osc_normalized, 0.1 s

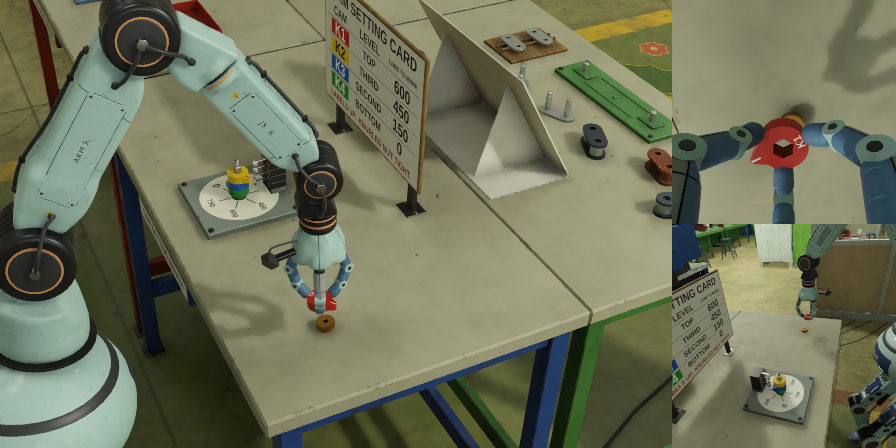R 353 -200 90, 0 -1 -100, 63 77 0, 36, tips 0 -27 146, 22 13 145, -22 12 145. Base. Camera -449 -1136 1194, 53 59 -61, 75 -67 0

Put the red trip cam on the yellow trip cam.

[0.057, 0.167, 0.036, -0.009, 0.000, -0.126, 0.71, 0.000, 0.000, 0.000, 0.000, 0.000, 0.000, 0.000, 0.000, 0.000, 0.000, 0.000, 0.000]
